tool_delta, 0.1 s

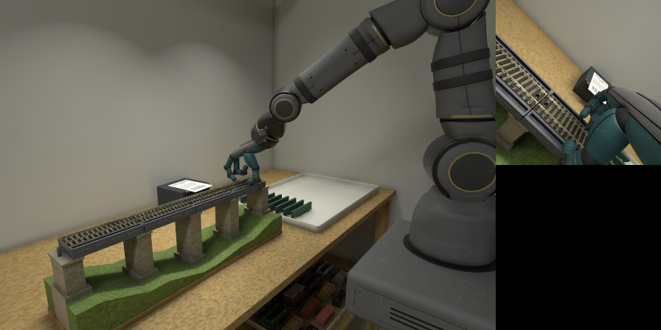R -17 205 691, -4 100 -4, -77 0 63, 23, tips 13 14 91, 13 64 92, 5 36 62. Base. Camera 1181, 0 23 97, 100 1 0

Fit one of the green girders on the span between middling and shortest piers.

R500500496500500500501t501500499i500500500m500500501 B500500500
